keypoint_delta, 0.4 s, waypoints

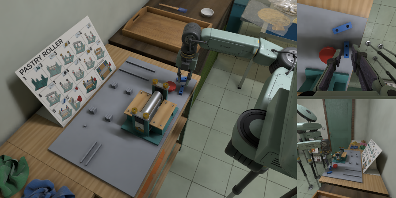R 163 764 739, 0 100 0, 95 0 -30, 26. Camera 845, 0 77 63, 100 0 0

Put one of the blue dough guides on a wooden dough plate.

R500547499504499500496499503
